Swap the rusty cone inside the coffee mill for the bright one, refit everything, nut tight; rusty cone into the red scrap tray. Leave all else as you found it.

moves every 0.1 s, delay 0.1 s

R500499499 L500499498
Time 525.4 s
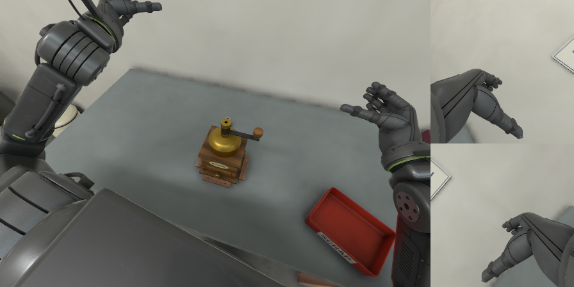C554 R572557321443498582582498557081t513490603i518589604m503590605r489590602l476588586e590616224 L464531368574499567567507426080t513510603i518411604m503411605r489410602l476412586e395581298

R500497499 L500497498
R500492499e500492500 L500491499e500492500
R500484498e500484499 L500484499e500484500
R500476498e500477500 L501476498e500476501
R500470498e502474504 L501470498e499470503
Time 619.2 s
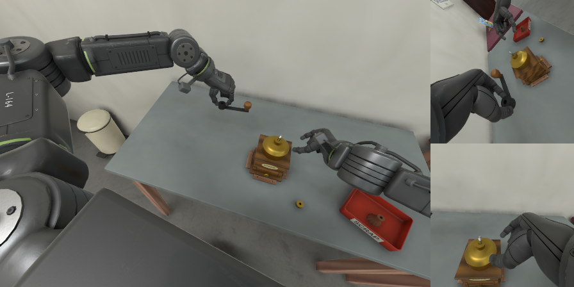C554 R562602324457582538562496579024t512514604i512565605m505537562r492534554l482532550e623564238 L509595359502599517400501509010t513478604i513448605m506463553r492464547l482465543e417547328

R516509459494482486500r500500501 L557499473499508498500e546497519
R513515464494482486500 L557499473499508498500e549498517
R511523471494482486500 L557499473500508498500e550498514
R508530477495482486500 L556500473500508498500e551499511
R505538484495482486500 L553503475500507498500e550503508
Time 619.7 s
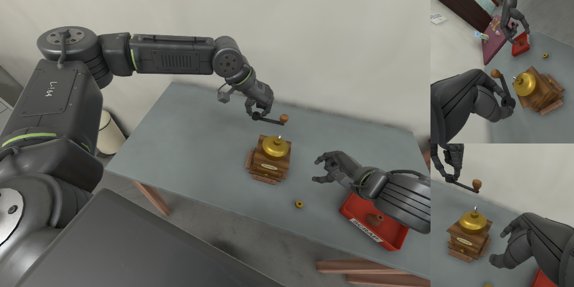C554 R569608307469593521536492593024t512514604i512565605m505537562r492534555l482532550e626559221 L535596348506599515402503522010t513478604i513448605m506463553r492464547l482465543e437546336

R503545489495482486500 L546508478500506497500e544506505
R501549493495482486500 L530515486500504498500
R500551495495483486500 L513519493
R498550496495483486500e496513521 L502517497
R498548496495484487500 L499512499
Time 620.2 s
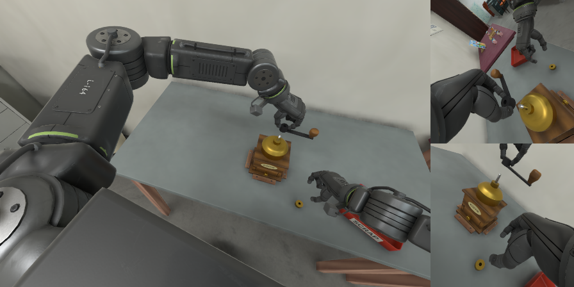C554 R571628301486599507507494600024t512514604i512565605m505537562r492534555l482532550e625563222 L553600340509599515405505530010t513478604i513448605m506463553r492464547l482465543e453548339

R499538496496488490500 L498506499500500499500
R499526497498492493500
R499513498499496496500
hold
hold
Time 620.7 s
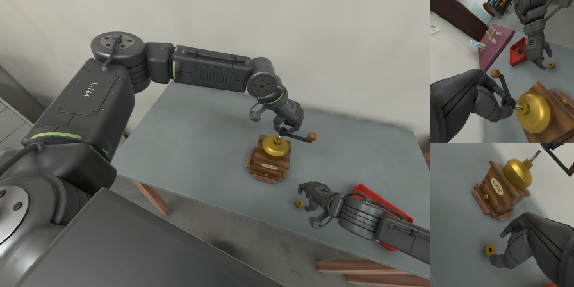C554 R572644300500600500489500599024t512514604i512565605m505537562r492534555l482532550e623568228 L553603339510598515405505530010t513478604i513448605m506463553r492464547l482465543e454550338

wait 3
L499500500
R499499500
hold
L498499499
hold
hold
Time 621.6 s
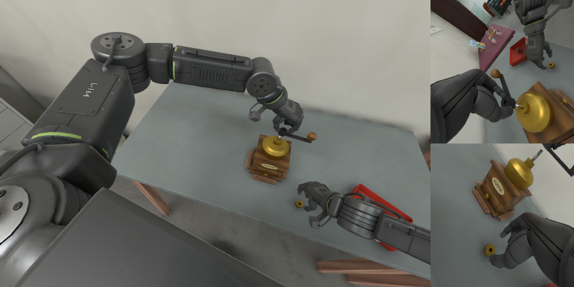C554 R572644300500600500489500599024t512514604i512565605m505537562r492534555l482532550e623568229 L553603340510598515405505530010t513478604i513448605m506463553r492464547l482465543e454550338

hold
R499502499 L499500499
R499506498 L499501499
R500511498500499500500 L499503499
R500516497 L499505499
R500516498 L499506499
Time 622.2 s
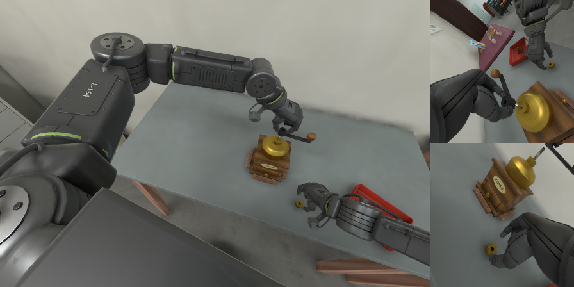C554 R572646300500600500489500599024t512514604i512565605m505537562r492534555l482532550e623569229 L553604340510598515405505530010t513478604i513448605m506463553r492464547l482465543e454550338

R500514498t500502500i500498500 L499506499
R500510499t500505500i500495500 L499504499
R499506499 L499502499
Rt500504500i500495500
Rt500503500i500495500
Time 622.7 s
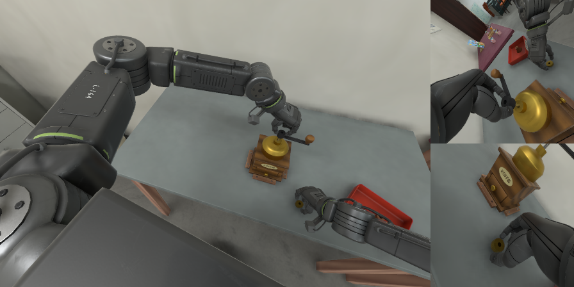C554 R572652299500600500488500599019t513517604i513561605m505537562r492534555l482532550e622572229 L553607340510598515405505530010t513478604i513448605m506463553r492464547l482465543e454552338

Rt500503500i500495500 Lt503488497i502511497
Rt500503500i500495500
Rt500503500i500495500
Rt500503500i500495500
Rt500499500i500499500
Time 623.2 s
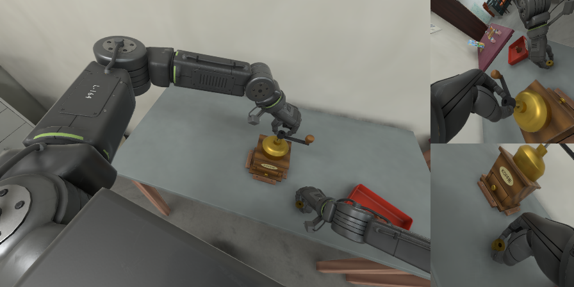C554 R572652299500600500488500599012t513521604i513555605m505537562r492534555l482532550e622572229 L553607340510598515405505530010t514478604i513448606m506463553r492464547l482465543e454552338

Rt500505499i501495498m500500499r500500499
Rt501510498i502491497m500500497r500500497l501501498
Rt501513497i502489496
Rm500500497
Rt501512497i501489497m500500497r500500498l501500498
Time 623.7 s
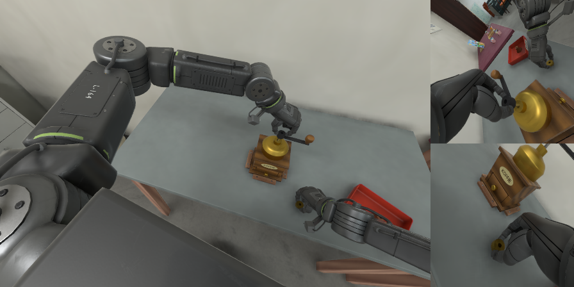C554 R572652299500600500488500599010t513522604i513553605m505537560r492534553l482533548e622572229 L553607340510598515405505530010t514478604i513448606m506463553r492464547l482465543e454552338

Rr500500498
Rm500500497r500500498l500500498 Lt500488497
R499497499 L499500500499500498500
R499493499m500500498r500500498l500500498 L499501500499500496500
R499483500m500500498r500500498 L499505500499500495500
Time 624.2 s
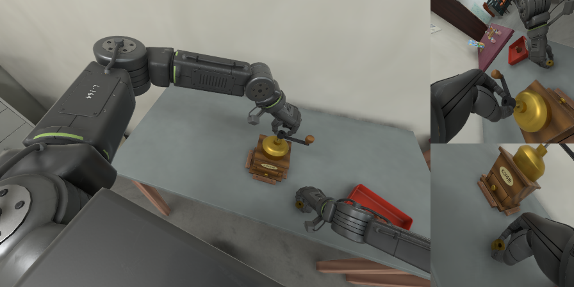C554 R572652299500600500488500599010t513522604i513553605m506537556r492534551l482533546e622572229 L553607340511598514405506530010t513477604i513447606m506463553r492464547l482465543e454552338

R500471500e505482499 L499510499499500495500
R505458504500496500500e507472497 L499513499
R511450509500491500500m500501498r499501499l500501499e508462496 L499513500
R517448514500486500500 L499509500
R522448518500483500500 L500505499
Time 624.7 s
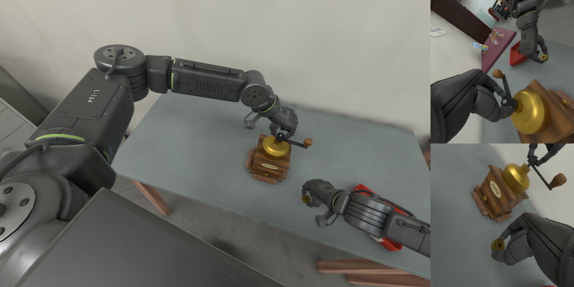C554 R574638301500600500484500599010t513522604i513553605m506537554r492534549l482533544e625563228 L553611340516598513405512530010t513478604i513448606m506463553r492464547l482465543e452556338

R524449520500482500500 L500502499
R524448522500481500500r500501499l500501499
R524448522500481500500
R524449522500481500500
R522451520500482501500
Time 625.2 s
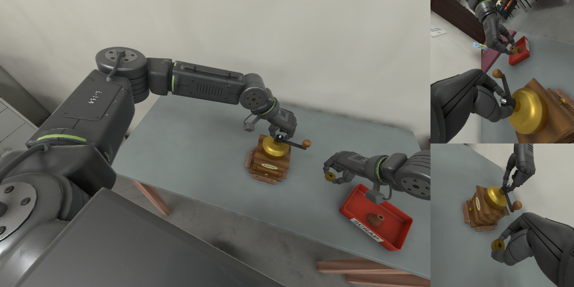C554 R585615310501600500457500590011t513522604i513553605m506538553r491535547l482535543e626545227 L553612340516598513405512530010t513478604i513448606m506463553r492464547l482465543e452557338

R520454518500482501500
R515465513500486501500
R510476509500490500500
R505488504500495500500
hold
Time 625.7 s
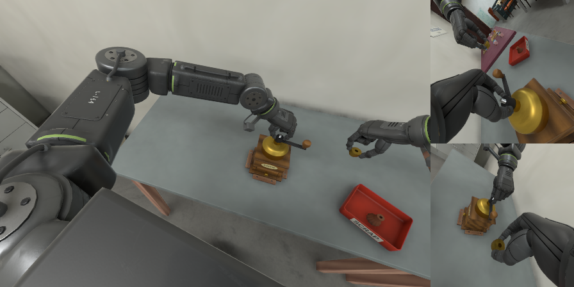C554 R594597318500600500437500578011t513522604i513553605m506538553r491536547l482535543e625542229 L553612340516598513405512530010t513478604i513448606m506463553r492464547l482465543e452557338

hold
R499499500
Lt502488497i501511496
Lt502491498i501509497
L499499500t500497499i500503499
L499498500t499500500i500499500
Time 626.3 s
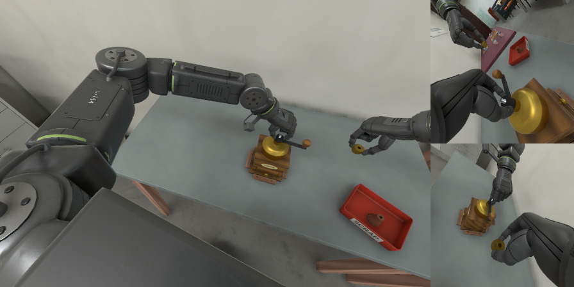C554 R594596318500600500436500576011t513522604i513553605m506538553r491536547l482535543e625541230 L553612340516598513405512530010t514478604i513448605m506463553r492464547l482465543e452557338

Lt499501500i500499500
Lt499502500i500498500
Lt500502500i501498500
Lt500506500i500493500m500500501r500501501l500500501
Lt500508500i500489500m500501505r500502503
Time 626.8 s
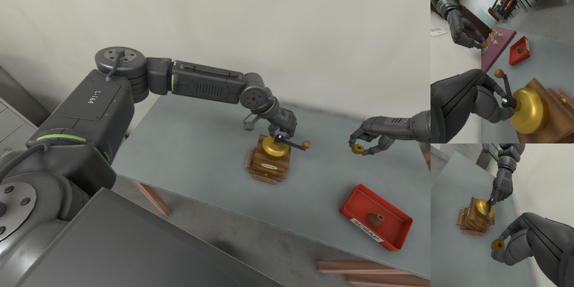C554 R594596318500600500436500576011t513522604i513553605m506538553r491536547l482535543e625541230 L553612340516598513405512530014t513481604i513445606m506463553r492464547l482465543e452556338

L499499498t499505500i499491500m500501506r500501505l501502504
L499496498498498499500m499501506l500501503
L498491498497495499500m499500505r500500502l501501505
L496484498494491498500t500499500r500500502e492492500
R498499499 L494479498491487497500t500501500i500498500l501501503e490488500
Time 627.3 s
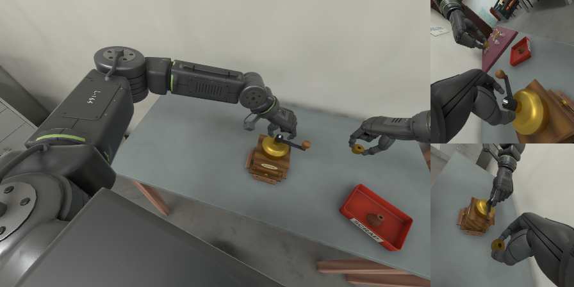C554 R594596318500600500436500576011t513522604i513553605m506538553r491536547l482535543e625541230 L553611340516598511405513527025t512487604i512435606m505464560r492466552l482466547e451556338

R492499502500499500500 L490480499489484496500t500507500i500493500r500500502l500500501
R484499506500498500500e496495515 L486483502488482495500t500513500i500487500r500500502l500500501
R470499514500495500500 L483489504488482495500t500517500i500484500
R457499521500493500500 L479495507487482495500
R448499526500491500500 L477500508487482495500i500494499r500500501
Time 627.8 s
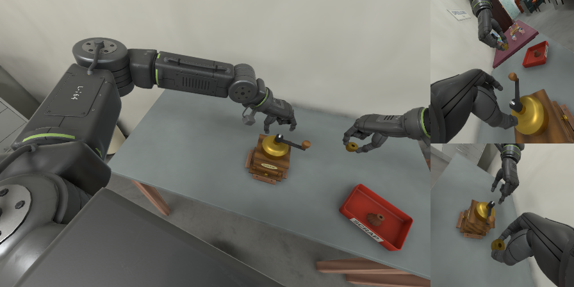C554 R589596321500600500434500575011t513522604i513553605m506538553r491536547l482535543e624540234 L548603340521598500402521500043t512498605i512422606m505464562r492466555l482467550e443552338

R444500527500491500500e481495547 L476502509487482495500
R442500528501491500500e477494548 L476503509488482496500
R443499527501491500500 L478503508488482496500
R445502526501491500500 L481505506488482496500
R451506524501492500500 L484507505488482495500
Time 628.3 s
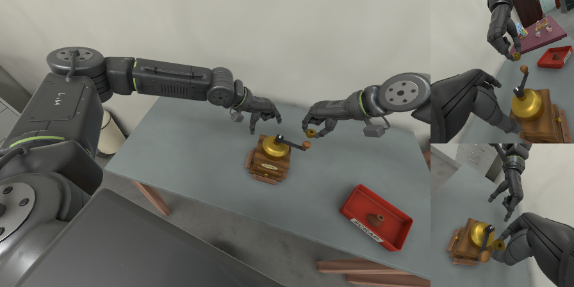C554 R565596333500600500424500565011t513522604i513553605m506538553r491536547l482535543e615538254 L539604344530595488408525468053t512505604i512416605m505464562r492466555l482467550e431555334

R466513516500494500500 L487510504488482495500
R483518507 L491512503488482496500
R495517501 L495514501488482496500
R500513499e498505503 L499516499488482496500
L502518498488482495500
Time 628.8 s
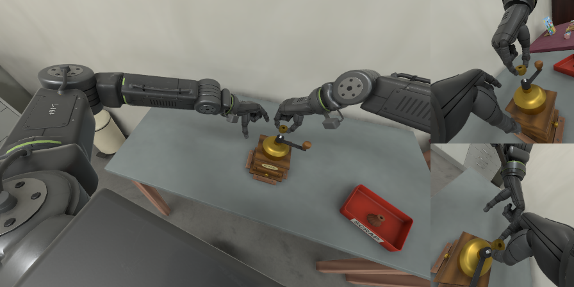C554 R552602340500600499419501558011t513522604i513553605m506538553r491536547l482535543e608542266 L534608346541589480423522439053t512505604i512416605m505464562r492466555l482467550e425562331

R500502498501500500500 L503520498488482495500
R500500498 L505521497488482495500
L506522497488482496500
L508523496488482496500
L509524495488482495500
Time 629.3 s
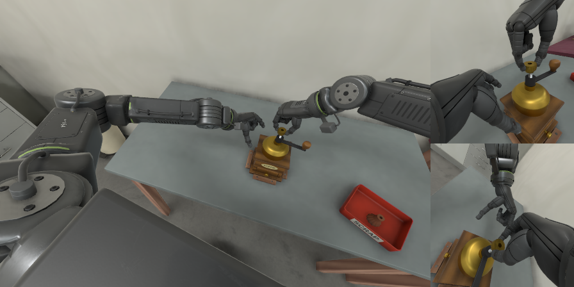C554 R552604340500600500419500558011t513522604i513553605m506538553r491536547l482535543e608542266 L536617346553582477445512417053t512505604i512416605m505464562r492466555l482467550e425575328

L510525494489483496500
L511525494491486496500e513527492
L508520495495491498500
L504514497
L501508499
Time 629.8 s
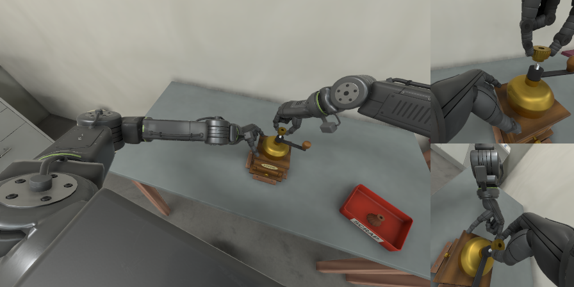C554 R552604340500600500419500558011t513522604i513553605m506538553r491536547l482535543e608542266 L540628344563574478466501406053t512505604i512416605m505464562r492466555l482467550e430587324

L500507498
hold
Lt496499500
Lt495499500
Lt494499500i498502500
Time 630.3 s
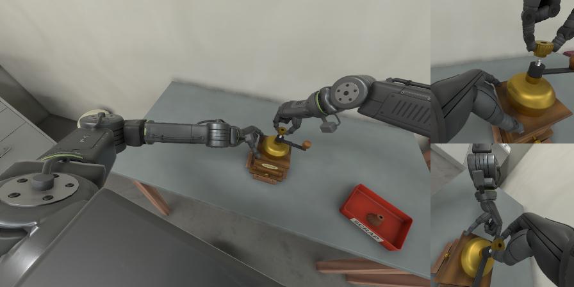C554 R552604341500600500419500558011t513522604i513553605m506538553r491536547l482535543e608542267 L541629344564574479467501405054t516506604i514415605m505464562r492466555l482467550e431588324

Lt493498500i497502500
Lt492498500
L501505499499500501500i497502501
R501500500 Lt491497501i497502501
R502500500 Lt491497500
Lt490497500i496502500
Lt493497500i497501500
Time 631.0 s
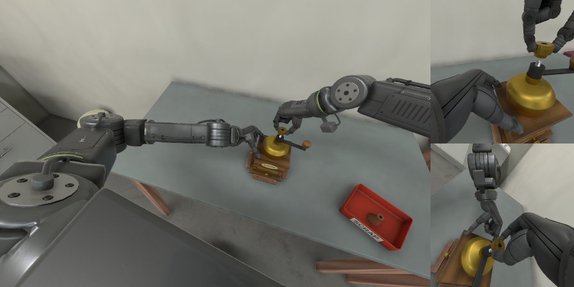C554 R552604341500600500419500558011t513522604i513553605m506538553r491536547l482535543e608542267 L541629344564574478468500405054t515506604i514416606m505464562r492466555l482467550e431588324

Lt497493501i499505501r500500499
Lt498488502i500510502m500500497r500500497l500500498
Lt498485502i500512502
hold
R501501499 Li498512502m500500497r500500498l501500498
R501503499 Lt496493501i498509502r500500498
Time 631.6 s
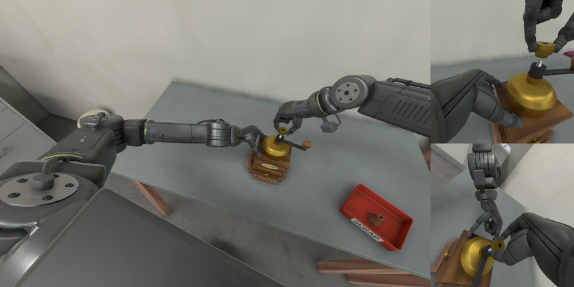C554 R552604341500600500419500558011t513522604i513553605m506538553r491536547l482535543e608543266 L541629345564574479468500405046t518500606i515418606m505464559r492466553l482467548e431588324

R501505499 Lt495497500i498506501m500500497r500500498l501500498
R501506499 Lt495499500i498505500m501500497r500500498l500500498
R500507499 Lt495494501i498507501r500500498
R500506499 L501505497t495494501m500500498r500500498l500500498
R500505499 Lm500499498
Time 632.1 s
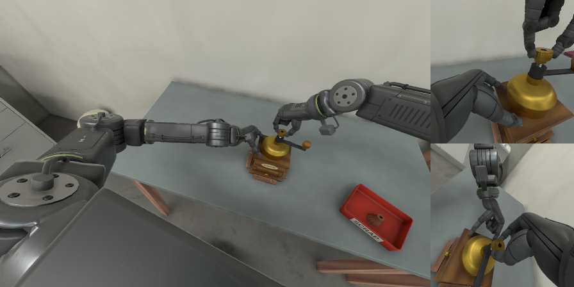C554 R552606341500600500419500558011t513522604i513553605m506538553r491536547l482535543e608544266 L541629345564574478468500405044t518499606i515421607m506463555r492466550l482467545e430588324

Lt495493500i498507500r499499498l500499499
Lt495493500l500499499
R500501500 Li498507500
Lr500499499l500499499
Lt496496500i498503500
Lt495498500i497501500
R500501500500506500500 Lt495501500i497498499r500499501
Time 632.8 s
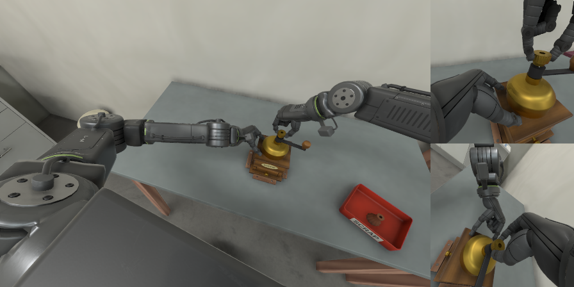C554 R552607341500600500419500558011t513522604i513552605m506538552r491536547l482535543e608544267 L541629345564574479468500405041t518497606i515425608m506462553r491465547l482465543e431588324

R500501500500516500500 Lt495502500i497497499m500500502r500500502l500501501
R500501500500528500500e494468500 Lt495504500i497496499m500500503l500501502
R501501499500536500500t503512497i502491497e490461501 Lt495503499m500501503r500501503l501501503
R501501498500540500500e492473501 L501506499500500501500t495498500i498501500r500501502
R501501499500537501500 L501506499t496493500i498506500m500500499r500500499l500499500
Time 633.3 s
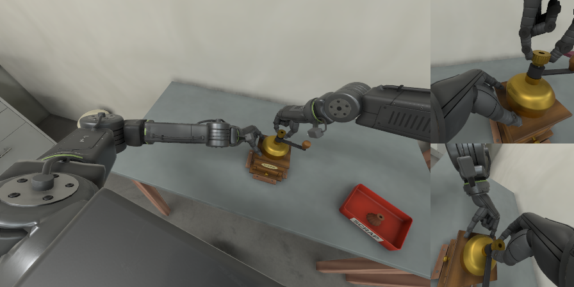C554 R553607341501600500439500579011t512522604i513552605m506538552r491536547l482535543e606535267 L541629344564574479468501405043t517498606i515423607m506463556r492465549l482466545e431588324

R500501500501531501500t502508498i501493498 Li498507500l500499498
R500500500501519500500t501501500i500498500 Lm500500498
Rt500499500i499500500 Lt495496500i497504500m500499498r500499498
Rt501498500i500501500 Lt495500500i497501500
Rt501498500i500501500 Lt495502500i497499500m500499500r500499500
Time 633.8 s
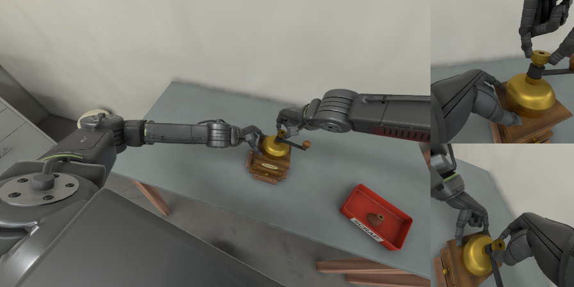C554 R553607341500600500475500597012t512522604i513554606m506538552r491536547l482535543e605532267 L541629345564574479468501405042t518497606i515423607m506463554r492465548l482465544e431589324

Rt500497500i500502500 Lt495503499i498498499m500501502r500501501l500500501
Rt500494500i500508500m500499502r500500501l500500501 Lt495504499i498497499m500501503r500501502l500501502
Rt500493500i500509500m500500505r500499504l500500503 Lt495501499i498500499m500501503r500501503
Rt501496500m500500505r500499503l501498503 Lt495500500m500500501r500500501
Rm500500505r500499505l501498505 Lt495501500i498498499
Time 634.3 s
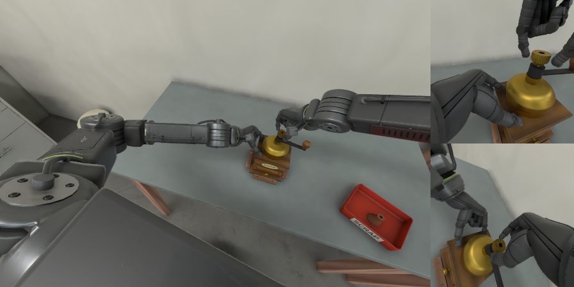C554 R553607341500600500475500597021t512516604i513561606m506537555r491535549l482535544e605532267 L541629344564574479468501405042t518499606i515424608m506463556r492465550l482466545e431589324

Rm500500504r500499504 Lt494502500i497496499
Rm500499504r500499504l500499503 Li497495499m500500501r500500501
Rr500500502 Lt494503499m500500502l501500501
Rl500500501 Lt495502500i498497499r500501502
Rr500500501 Lt495501500i498499499r500500501
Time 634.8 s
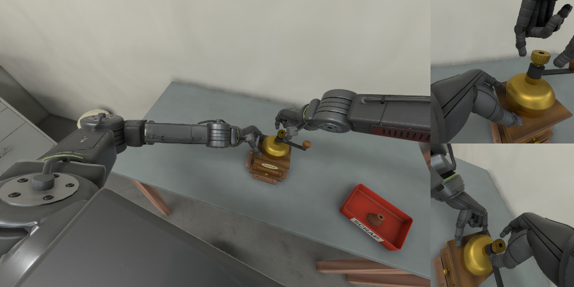C554 R553607341500600500475500597024t513514604i513564606m506537561r492534555l482533549e605532267 L541629344564574479468501405043t518498606i515423607m506463557r492465551l482466546e431589324

Lt495502500i498499499
Lt494503499i497498499
Rm500500501 Li497497499
R501499498 Lt495504499l500500501
R503498493 Lm500500501r500501501
R506498490 Lt495505499i497497499
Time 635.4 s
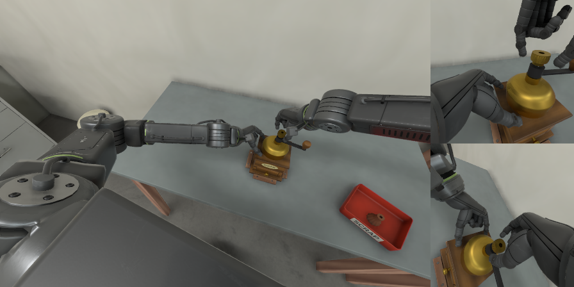C554 R553607341500600500475500597024t513514604i513564606m506536562r492534555l482533550e605532267 L541629344564574479468501405044t518499606i516421607m506463558r492465552l482466547e431589324

R511498490 Lr500501501
R514499491 Lm500500501r500500501l500501501
R514500489 Li497497499
R511501485i499496499
R504500482i500494499 Li497496499m500500501r500500501
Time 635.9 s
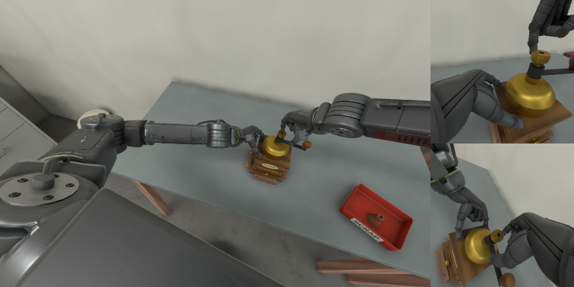C554 R557606337500600500475500597026t513514604i513569606m506537563r492534555l482533550e609532262 L541629344564574479468501405046t518501605i516421606m506463560r492466553l482467548e431589324

R496500482i501493499
R488500487i501494500 Ll500500501
R483500493i501496500
R482500502
R485501509i501501500
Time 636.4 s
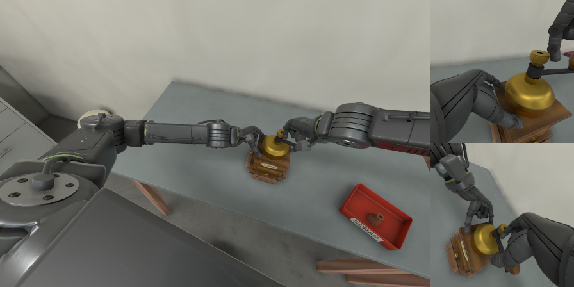C554 R555606331500600501475500597023t513514604i512562605m506537563r492534555l482533550e611532260 L541629344564574479468501405048t518502605i515419606m506463560r492466554l482467549e430589324

R491501514i500503500
R496501517i500506501
R505500517i499508501
R512500514i499509501
R518500507500501500500i498508501e503497496
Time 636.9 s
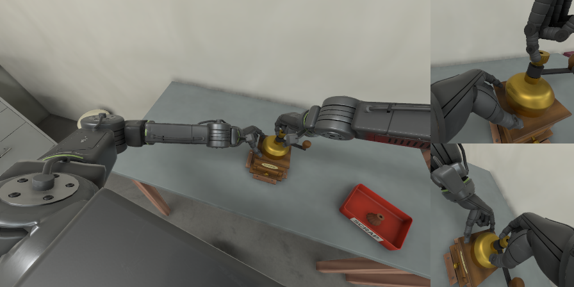C554 R551607336500600500475500597022t513514604i514561605m506537563r492534555l482533550e607533265 L541629344564574479468501405048t518502605i516419606m506463560r492466554l482467549e431589324

R519500499
R516500491i499500500
R510500485i500497500
R503500482i500496499
R496500483i501494500
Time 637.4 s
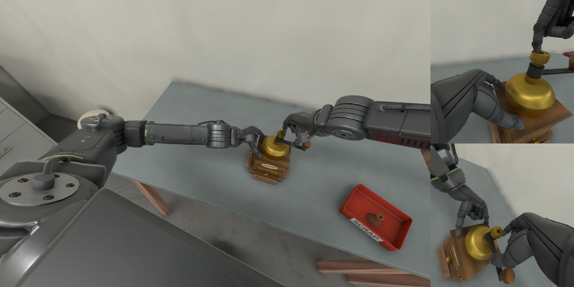C554 R558607335500600500475500597027t513514604i512571606m506537563r492534555l482533550e610533261 L541629344564574479468501405049t518503605i516419606m506463560r492466554l482467549e431589324

R488500486i502493500
R483500492i502494500
R481501501i502497500
R484501509i501500500
R490500515i500502500
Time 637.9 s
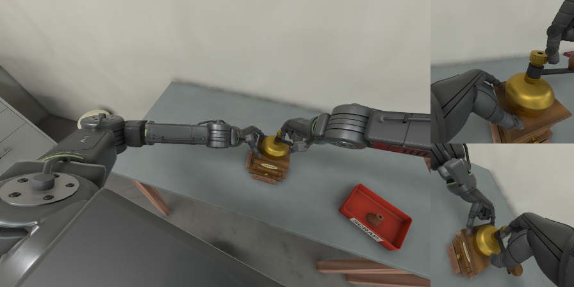C554 R553607331500600500476500597023t513514604i513562605m506537563r492534555l482533550e610533261 L541629344564574479468501405049t518503605i515419606m506463560r492466554l482467549e431589324

R497500517e489498512
R505500517i499507500
R510500516i499508501
R509501515i498508501
R504502512i498503500
